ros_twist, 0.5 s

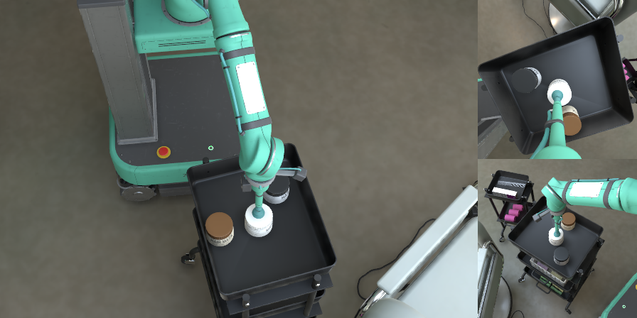R 184 -652 736, 0 0 -100, 0 -100 0, 40. Camera 68 -1337 2291, 5 48 -88, 100 -10 0

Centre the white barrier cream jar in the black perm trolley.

twist: {linear: {x: 0.008, y: 0.013, z: 0.036}, angular: {x: 0.00, y: 0.00, z: 0.00}}
gripper: {position: 0.040}
